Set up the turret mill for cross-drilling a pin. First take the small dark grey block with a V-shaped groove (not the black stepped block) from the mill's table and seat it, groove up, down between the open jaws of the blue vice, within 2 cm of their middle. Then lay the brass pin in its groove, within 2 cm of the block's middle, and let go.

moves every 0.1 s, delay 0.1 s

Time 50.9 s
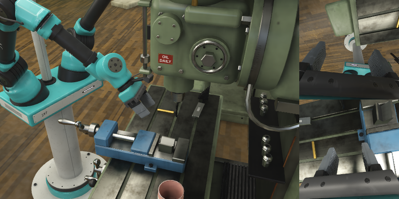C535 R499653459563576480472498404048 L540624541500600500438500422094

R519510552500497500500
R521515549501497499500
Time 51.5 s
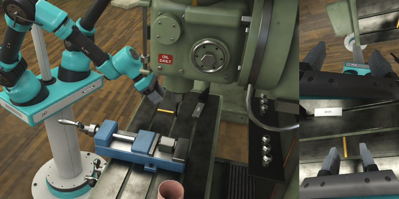C535 R510660487564575484477499403044 L540624541500600500438500422094

hold
hold
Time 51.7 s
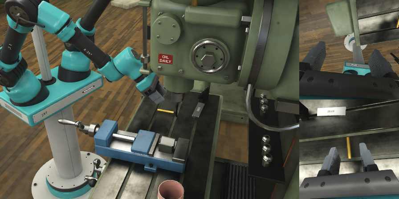C535 R512662489565574485477500403044 L540624542500600500438500422094

hold
hold
R501511502500501500492
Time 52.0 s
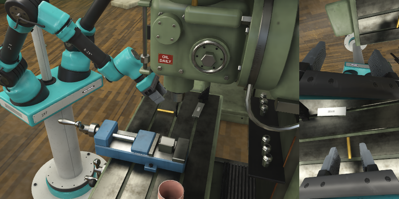C535 R512662489565574485477500403044 L540624541500600500438500422094

R502522505500502500486
R502530505
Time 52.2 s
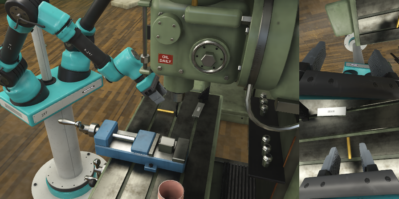C535 R512663489565574484477500403039 L540624542500600499438500422094

R501531503500501500500
R500525501
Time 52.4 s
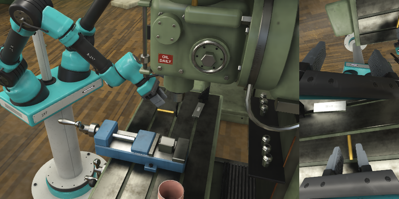C535 R512671491565574483475500403030 L540624542500600500438500422094

R500514501
R500507500
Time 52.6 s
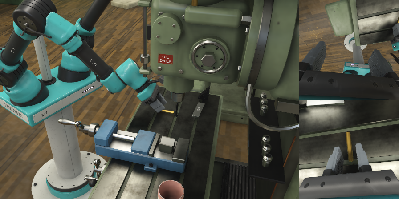C535 R512675491565574483475500403030 L540624542500600500438500422094

hold
hold
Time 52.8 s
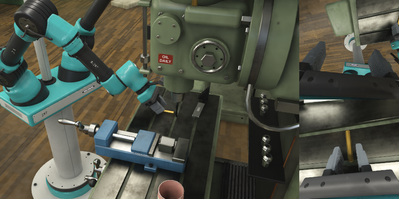C535 R512677491565574483475500403031 L540624542500600499438500422094

R500500500500500500470
hold
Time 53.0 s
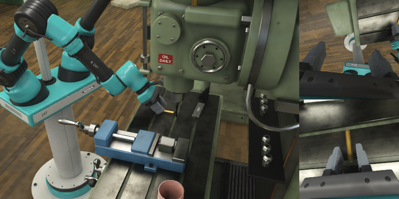C535 R512677491565574483475500403027 L540624542500600499438500422094

hold
hold
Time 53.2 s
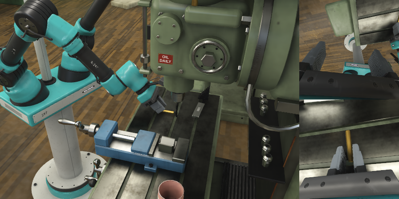C535 R512677491565574483475500403014 L540624542500600499438500422094

hold
hold
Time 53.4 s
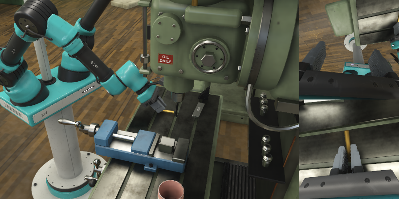C535 R512677491565574483475500403011 L540624542500600499438500422094

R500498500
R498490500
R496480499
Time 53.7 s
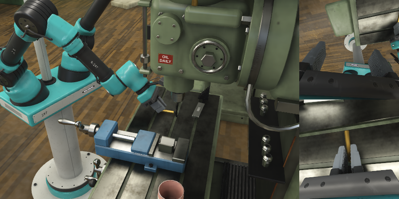C535 R512677491565574483475500403011 L540624541500600500438500422094

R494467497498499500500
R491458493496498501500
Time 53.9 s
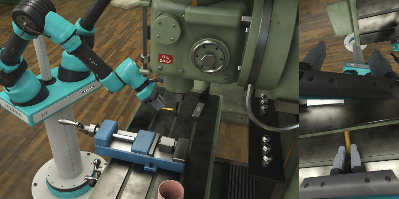C535 R511673491565574483475500403011 L540624542500600499438499422094

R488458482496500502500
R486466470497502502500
